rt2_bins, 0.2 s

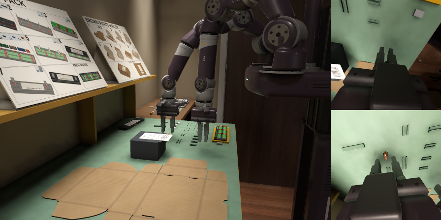R 482 -79 41, 0 0 -100, -100 0 0, 33. L 305 54 57, 0 0 -100, -100 1 0, 13. Base. Camera 226 1053 384, 23 -95 -21, -97 -23 1

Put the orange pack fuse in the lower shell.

0 128 125 122 127 127 128 176 128 128 128 128 128 128 220 128 128 128
